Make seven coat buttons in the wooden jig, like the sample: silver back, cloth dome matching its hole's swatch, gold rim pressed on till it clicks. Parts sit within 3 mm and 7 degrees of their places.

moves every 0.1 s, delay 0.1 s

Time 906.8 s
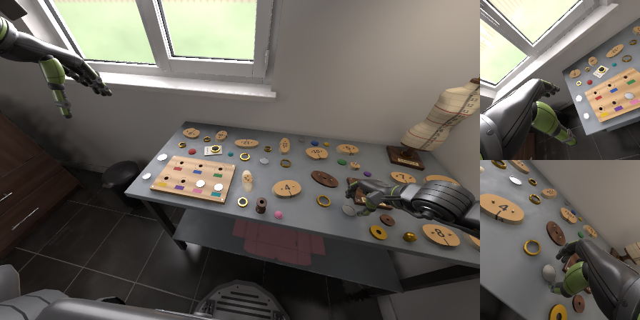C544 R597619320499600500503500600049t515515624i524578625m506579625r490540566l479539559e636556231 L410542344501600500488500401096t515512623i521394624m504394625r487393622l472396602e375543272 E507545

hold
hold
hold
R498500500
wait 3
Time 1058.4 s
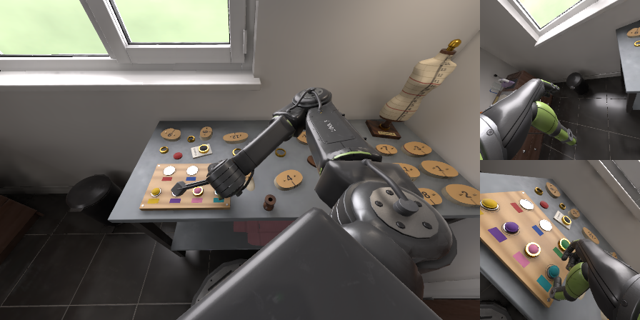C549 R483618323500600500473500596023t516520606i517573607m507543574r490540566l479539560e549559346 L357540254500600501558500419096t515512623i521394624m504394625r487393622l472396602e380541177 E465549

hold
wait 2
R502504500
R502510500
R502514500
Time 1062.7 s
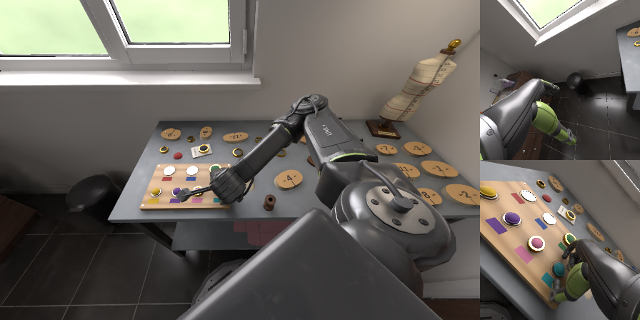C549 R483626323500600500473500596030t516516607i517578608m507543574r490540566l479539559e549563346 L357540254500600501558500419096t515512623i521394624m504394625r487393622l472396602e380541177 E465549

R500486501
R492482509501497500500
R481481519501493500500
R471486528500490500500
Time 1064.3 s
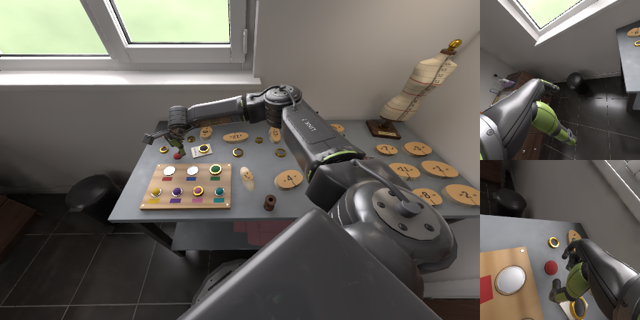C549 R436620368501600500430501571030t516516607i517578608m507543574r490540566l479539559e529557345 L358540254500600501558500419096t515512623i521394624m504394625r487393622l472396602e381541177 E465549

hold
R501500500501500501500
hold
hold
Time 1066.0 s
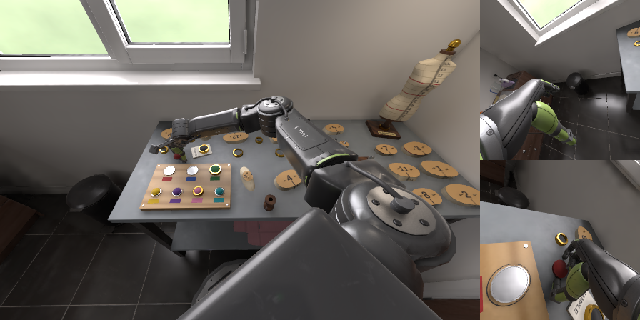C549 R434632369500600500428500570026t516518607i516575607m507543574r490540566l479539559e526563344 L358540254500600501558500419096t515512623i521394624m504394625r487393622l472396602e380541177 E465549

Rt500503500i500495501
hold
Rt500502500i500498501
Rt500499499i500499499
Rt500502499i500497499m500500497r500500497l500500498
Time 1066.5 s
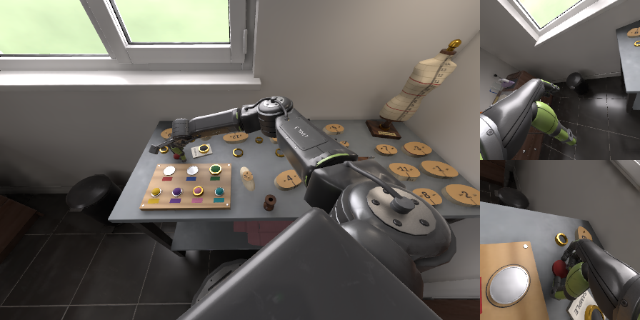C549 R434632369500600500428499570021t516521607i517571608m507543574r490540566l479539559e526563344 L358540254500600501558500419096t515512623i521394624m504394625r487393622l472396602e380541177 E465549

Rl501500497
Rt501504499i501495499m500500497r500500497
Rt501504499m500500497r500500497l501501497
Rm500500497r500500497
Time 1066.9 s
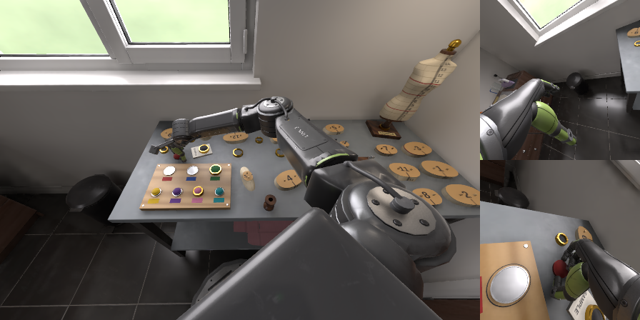C549 R434632369500600500428500570020t516522606i517571607m507543571r490540563l479539557e526563344 L358540254500600501558500419096t515512623i521394624m504394625r487393622l472396602e380541177 E465549

Rm500500497r500500497l500500498
Rm500500497r500500497l500500498
R502495499
R502487499m500500497r500501498l500501498
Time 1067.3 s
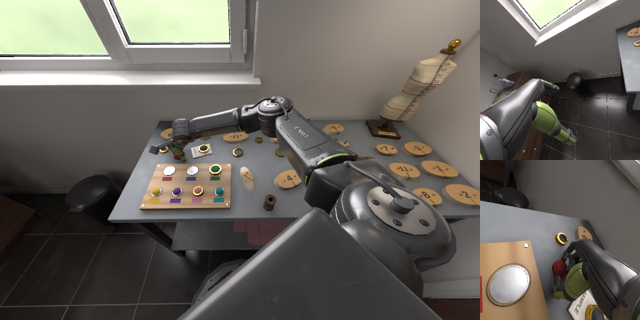C549 R434632369500600500428500570020t517522606i517571607m507543567r491540560l479540554e526563344 L358540254500600501558500419096t515512623i521394624m504394625r487393622l472396602e380541177 E465549

R501476495
R500470488
R500474474i500495499m500501498r499501498l500501499
R499482462
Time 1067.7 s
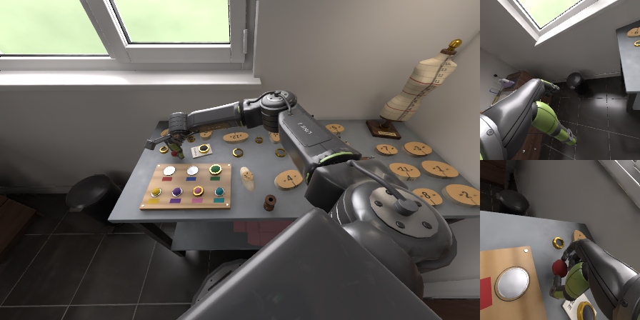C549 R434623366500600500428500570020t517522606i517571607m507543564r491541558l479541552e527559344 L358540254500600501558500419096t515512623i521394624m504394625r487393622l472396602e380541177 E465549

R499490460
R499496464m500501500r500502499
R500499473
R501500482
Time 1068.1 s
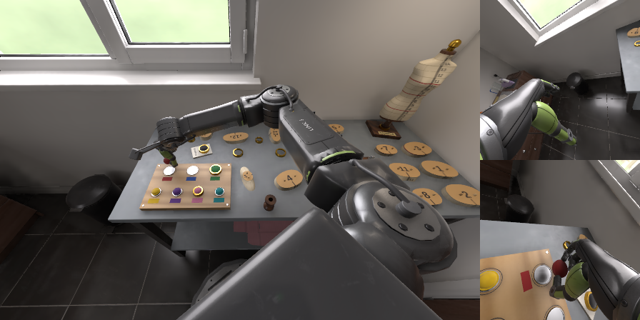C549 R433618350500600500428499570020t517522606i517571607m507545563r490542556l478542551e527556345 L358540254500600501558500419096t515512623i521394624m504394625r487393622l472396602e380541177 E465549

R501500492
R501499498
hold
hold
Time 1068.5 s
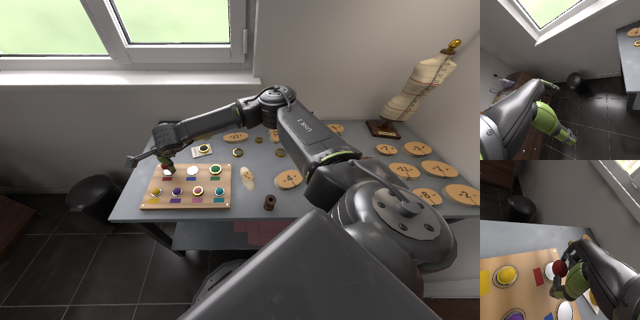C549 R433619346500600500428500570021t517522606i517571607m507545563r490543556l478542551e526556344 L358540254500600501558500419096t515512623i521394624m504394625r487393622l472396602e380541177 E465549

R501509500
R501519500
R501517499
R500508500
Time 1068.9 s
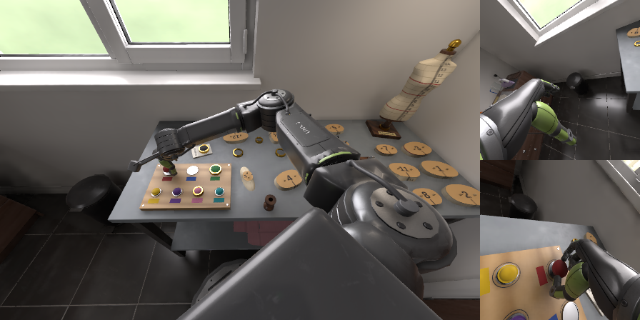C549 R433624346500600500428500570021t517522606i517571607m507545563r490543556l478542551e525559344 L358540254500600501558500419096t515512623i521394624m504394625r487393622l472396602e380541177 E465549

R501503500
hold
hold
hold
Rt499502499i500497499
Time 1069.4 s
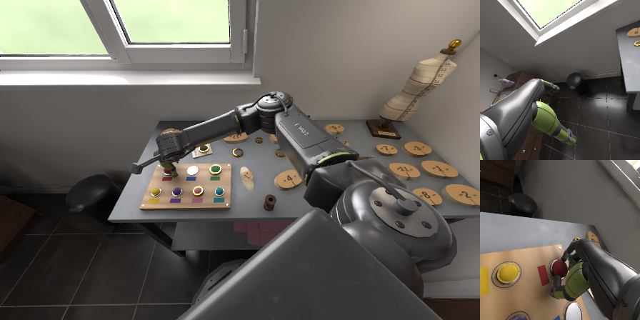C549 R433626346500600500428500570021t517522606i517571607m507545563r490543556l478542551e525560344 L358540254500600501558500419096t515512623i521394624m504394625r487393622l472396602e380541177 E465549

R501500500t499500500i500499500
Rt500498500i500502500
R501499499t498495500i499504500
Rt499494501i499506500m500499503r500499502l500499502
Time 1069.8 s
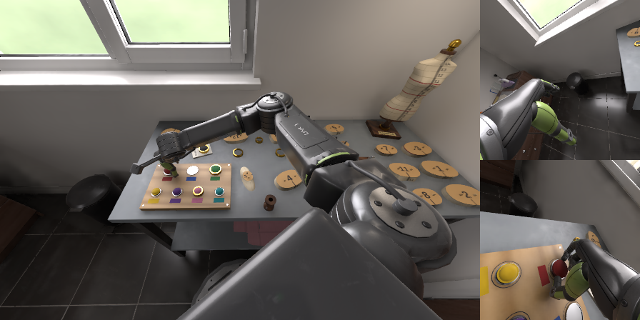C549 R433626346500600500428500570023t517521606i517572608m507545563r490543556l478542551e525560344 L358540254500600501558500419096t515512623i521394624m504394625r487393622l472396602e380541177 E465549

Rm500499507r500497503l500499504
Rm500498507r500498506l500499503
R501499500m500499507r500499503l501499505
Rr500500502
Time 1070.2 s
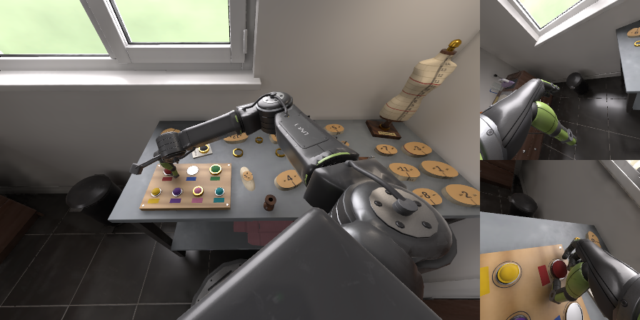C549 R433626345500600500428500570030t516516607i516578608m507543570r490540560l478540555e525560344 L358540254500600501558500419096t515512623i521394624m504394625r487393622l472396602e380541177 E465549

Rm499500503r500500502l501499504
Rl500500502
Rr500500502
R501495500r500500502l500500501
R501489500r500500502
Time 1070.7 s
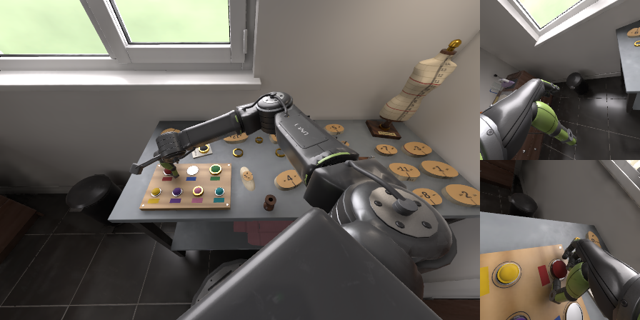C549 R433626346500600500428500570030t516516607i516578608m506543574r490540563l478539559e525560344 L358540254500600501558500419096t515512623i521394624m504394625r487393622l472396602e380541177 E465549

R507483503500502500500r500500502
R518481507500506500500e514487504
R530483514500509500500e522487505
R540489519500511500500
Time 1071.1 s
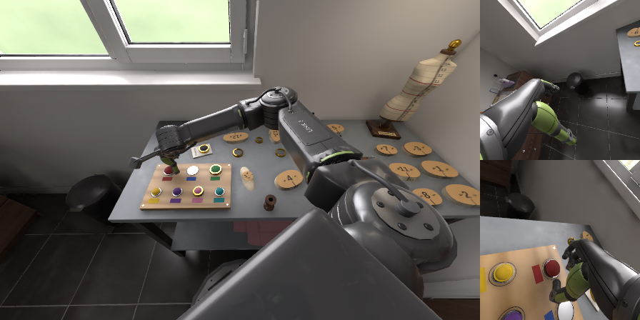C549 R436620347500600500431500572030t516516607i516578608m506543574r490540565l479539560e528556345 L358540254501600501558500419096t515512623i521394624m504394625r487393622l472396602e381541177 E465549

R546495522500513500500
R548498523500513500500
R548499523499513500500
R548499523499513499500
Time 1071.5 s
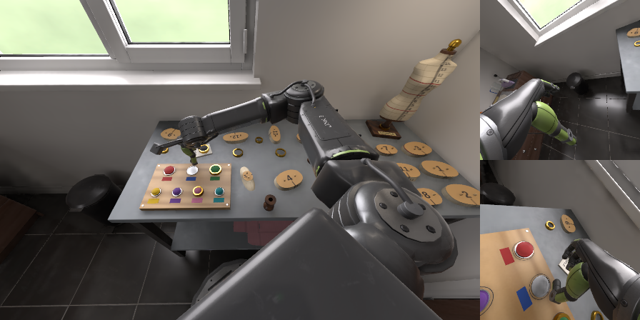C549 R455617356499600500445499584030t516516607i516578608m506543574r490540566l479539560e544554347 L358540254500600501558500419096t515512623i521394624m504394625r487393622l472396602e380541177 E465549

R547499523500513499500
R548499523500513500500
R548500523500512500500
R548500523500513500500
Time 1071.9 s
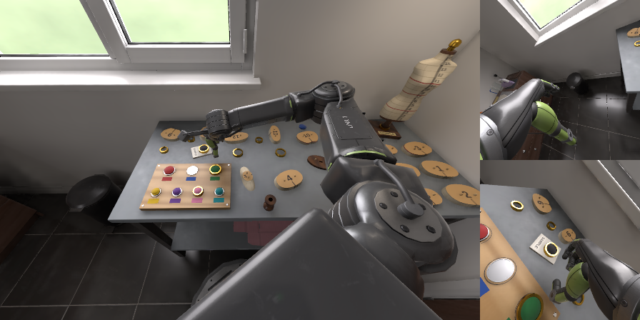C549 R476617367500600500463500593030t516516607i516578608m506543574r490540566l479539560e561554345 L357540254500600501558500419096t515512623i521394624m504394625r487393622l472396602e380541177 E465549

R547499522500513499500
R547499522500513499500e528496489
R547499523500513500500
R547499523500512500500
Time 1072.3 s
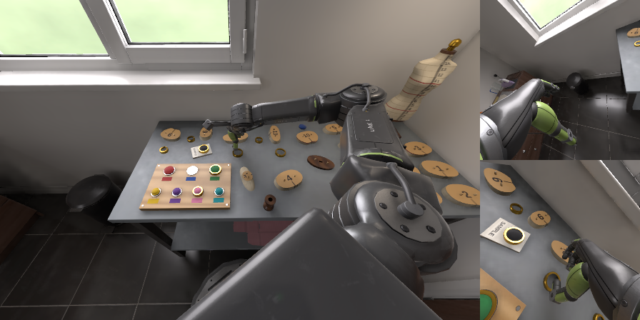C549 R496617377500600500482500598030t516516607i516578608m506543574r490540566l479539560e576553340 L357540254500600501558500419096t515512623i521394624m504394625r487393622l472396602e380541177 E465549

R547499523500512500500
R547499523500513500500
R547499522500513500500
R547499522501513499500
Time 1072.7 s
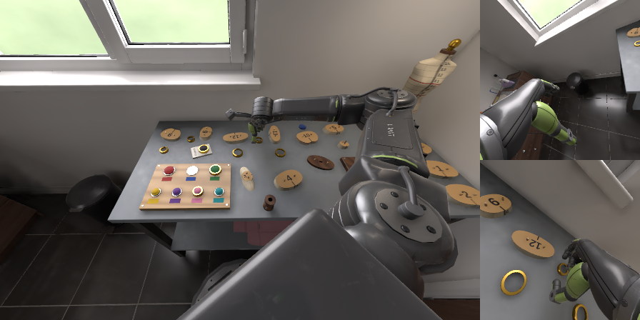C549 R517617387499600499502501600030t516516607i516578608m506543574r490540566l479539560e587553333 L357540254500600501558500419096t515512623i521394624m504394625r487393622l472396602e380541177 E465549

R547499523501513499500
R547499523500513500500
R547499523500513500500
R546499522500513500500
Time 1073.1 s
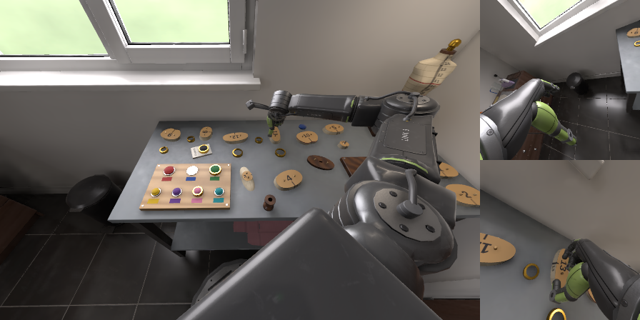C549 R538617397500600500522500598030t516516607i516578608m506543574r490540566l479539560e594554328 L357540254500600501558500419096t515512623i521394624m504394625r487393622l472396602e380541177 E465549

R547499522500513500500
R547499523501513499500
R547500523501513499500
R546501523500512500500e498498503
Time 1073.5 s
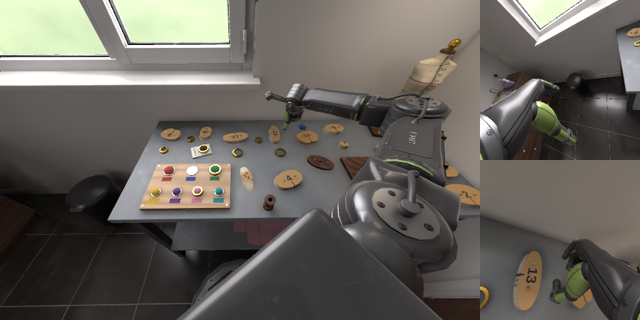C549 R559617408500600500541500591030t516516607i516578608m506543574r490540566l479539560e596554326 L357540254500600501558500419096t515512623i521394624m504394625r487393622l472396602e380541177 E465549

R543503521500513500500e495498505
R537505518501513500500e493500507
R529507514501511499500
R518507509501507499500
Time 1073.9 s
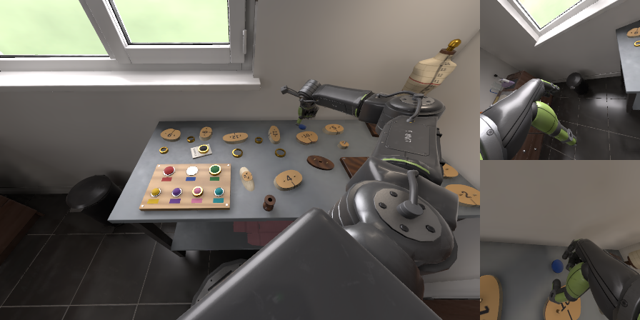C549 R578619417499600499558501582030t516516607i516578608m506543574r490540566l479539560e594553328 L357540254500600501558500419096t515512623i521394624m504394625r487393622l472396602e380541177 E465549

R510505504
R503501501500501500500
hold
hold
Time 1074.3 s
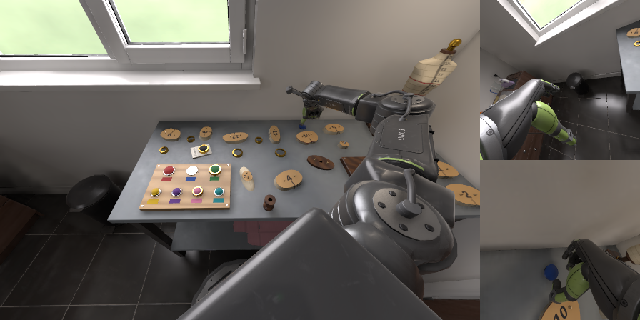C549 R583622419500600500563500578030t516516607i516578608m506543574r490540566l479539560e592554329 L357540254500600501558500419096t515512623i521394624m504394625r487393622l472396602e380541177 E465549

hold
R500499499
hold
R499499499
hold
R499499499
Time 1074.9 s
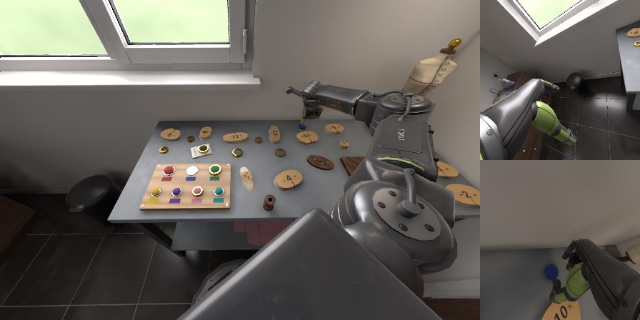C549 R583622419500600500563500578030t516516607i516578608m506543574r490540566l479539560e592554329 L357540254500600501558500419096t515512623i521394624m504394625r487393622l472396602e380541177 E465549

hold
hold
R501506499
R501514499
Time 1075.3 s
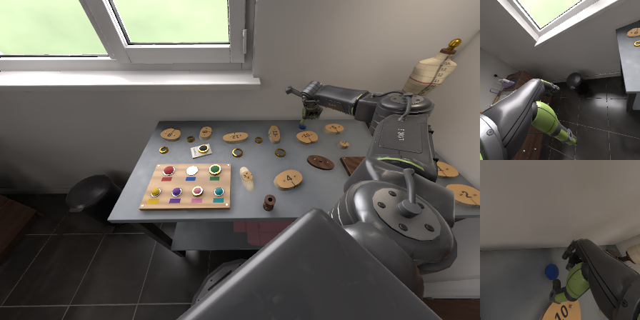C549 R583622419500600500563500578030t516516607i516578608m506543574r490540566l479539560e592554329 L357540254500600501558500419096t515512623i521394624m504394625r487393622l472396602e380541177 E465549

R501520499
R500521499
R500515499
R500507499
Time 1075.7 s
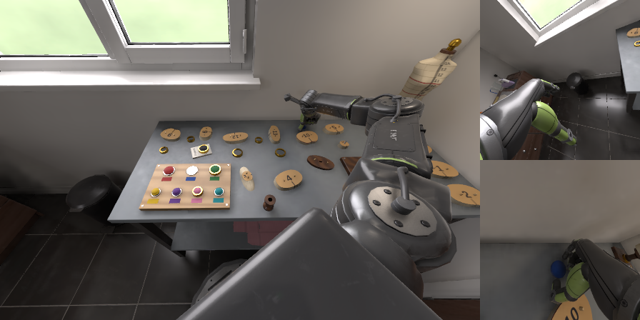C549 R583631419500600500563500578030t516516607i516578608m506543574r490540566l479539560e590556331 L357540254500600501558500419096t515512623i521394624m504394625r487393622l472396602e380541177 E465549

R500502499
hold
Rt501500500
hold
Rt501503499i501495500
Rt501504499
Rt501506499
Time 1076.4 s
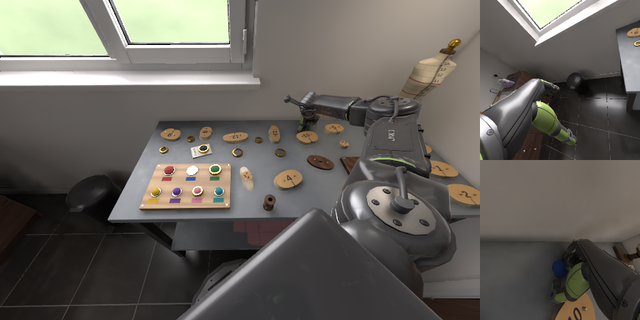C549 R583631419500600500563500578029t516517607i516577607m506543574r490540566l479539560e590557331 L357540254500600501558500419096t515512623i521394624m504394625r487393622l472396602e380541177 E465549

Ri500496501
Rt500503500i500496501
Ri500496501
Rt500498500i500499500
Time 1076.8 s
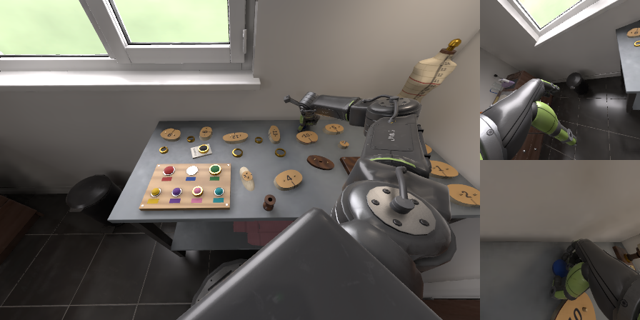C549 R583632419500600500563500578021t517522606i517572607m506543574r490540566l479539560e590557331 L357540254500600501558500419096t515512623i521394624m504394625r487393622l472396602e380541177 E465549

Rt500501499i500497499m501500498r500500498l500500498
Rt500502499m501500497r500500497l501500497
Rt500505499i500496499m500500497
Rm500500497r500500497l501501497
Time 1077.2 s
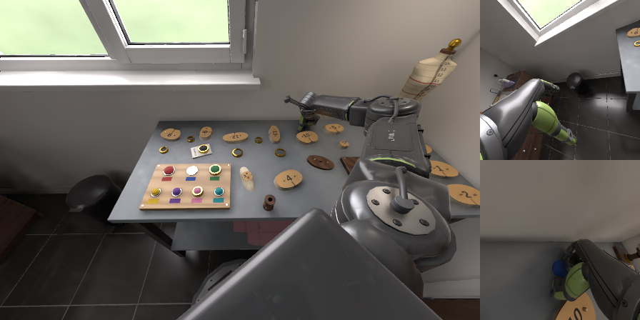C549 R583632419500600500563500578020t517522606i517571607m506543572r490540564l479539558e590557331 L357540254500600501558500419096t515512623i521394624m504394625r487393622l472396602e380541177 E465549

Ri500495500m500500497r500500497
Rm500500497l500500498
R500499499m500500497r500500497l500500498
R500494499t501504499m500500497l500500498
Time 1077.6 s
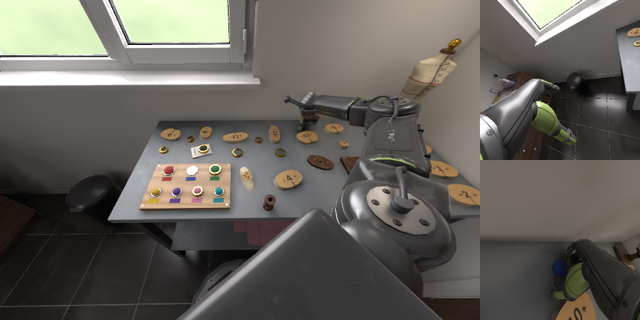C549 R583632419500600500563500578020t516522606i517571607m506543568r490540561l479540555e590557331 L357540254500600501558500419096t515512623i521394624m504394625r487393622l472396602e380541177 E465549

R499486499
R495474496500497500500m500501497r500501498l500501498
R488467492500494500500
R474470484500491500500
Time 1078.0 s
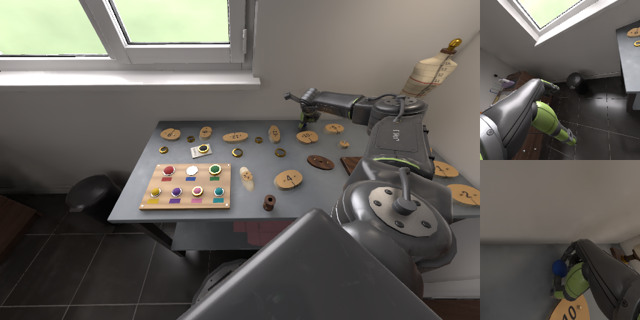C549 R582626418500600500562500579020t517522606i517571608m506543565r490540558l479540553e592555329 L357540254500600500558500419096t515512623i521394624m504394625r487393622l472396602e380541177 E465549

R461478477500490500500i501495498m500501499r499501499l500501499
R455488474500490500500
R453496472500489500500
R452499472500489500500t500504499r500502499
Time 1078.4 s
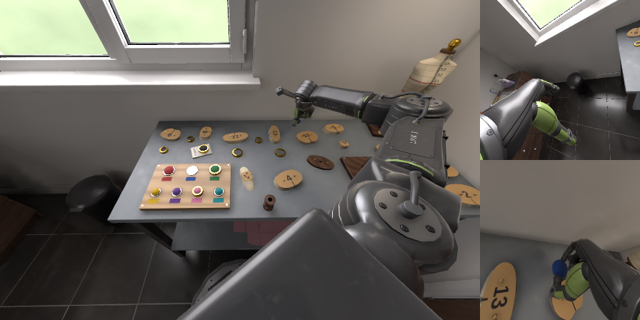C549 R567617410500600500550500587020t517522606i517571607m506545563r490542556l478542551e597553326 L357540254500600501558500419096t515512623i521394624m504394625r487393622l472396602e380541177 E465549

R453499472499490500500
R453500472499490500500
R453500472499490501500e492498508
R452499472500489501500e489498510
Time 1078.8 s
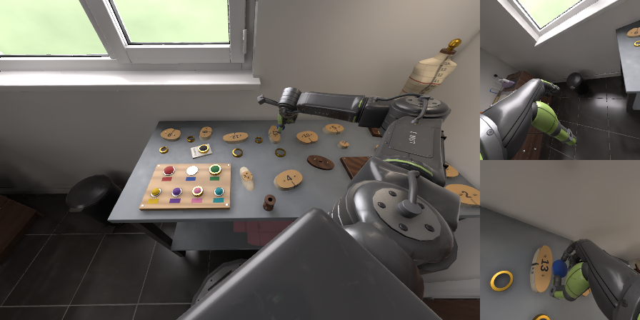C549 R546617398501600500535499594020t517522607i517570607m506545563r490543556l478542551e596554327 L357540254500600501558500419096t515512623i521394624m504394625r487393622l472396602e380541177 E465549

R452499472500489500500e485498513
R453500472499489500500
R453499473499490500500
R453499472500490500500
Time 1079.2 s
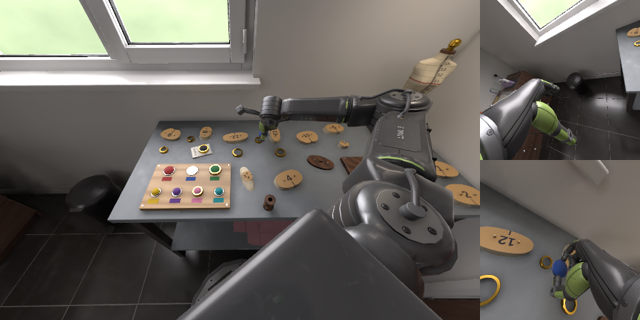C549 R525617386500600500519500598020t517522607i517570607m506545563r490543556l478542551e590553332 L357540254500600501558500419096t515512623i521394624m504394625r487393622l472396602e380541177 E465549

R454499472500489500500
R453499472499489501500
R453499472499490501500e467498516
R454499472500490500500
